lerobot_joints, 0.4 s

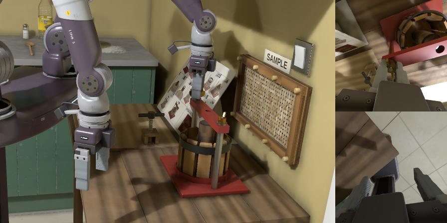R joints -7 -3 51 113 0 19 7, 312 -159 142, 0 0 -100, 0 -100 0, 94. L joints 16 18 27 89 0 47 -15, 450 300 230, -1 0 -100, 1 -100 0, 19. Torso joints 749. Base. Camera 688 -1013 624, -23 92 -33, 96 26 7
{"right_j1.pos": -6.7, "right_j2.pos": -3.0, "right_j3.pos": 50.8, "right_j4.pos": 113.5, "right_j5.pos": -0.2, "right_j6.pos": 18.8, "right_j7.pos": 6.9, "right_grip.pos": 100, "left_j1.pos": 15.9, "left_j2.pos": 17.7, "left_j3.pos": 26.5, "left_j4.pos": 88.8, "left_j5.pos": -0.2, "left_j6.pos": 47.2, "left_j7.pos": -15.4, "left_grip.pos": 20, "t1.pos": 748.7, "forward.pos": 0.0, "left.pos": 0.0, "turn_left.pos": 0.0}

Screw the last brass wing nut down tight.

{"right_j1.pos": -6.7, "right_j2.pos": -3.0, "right_j3.pos": 50.8, "right_j4.pos": 113.5, "right_j5.pos": -0.2, "right_j6.pos": 18.7, "right_j7.pos": 6.9, "right_grip.pos": 100, "left_j1.pos": 15.9, "left_j2.pos": 17.6, "left_j3.pos": 26.5, "left_j4.pos": 88.9, "left_j5.pos": -0.2, "left_j6.pos": 47.3, "left_j7.pos": -21.9, "left_grip.pos": 0, "t1.pos": 748.7, "forward.pos": 0.1, "left.pos": -0.1, "turn_left.pos": 0.0}
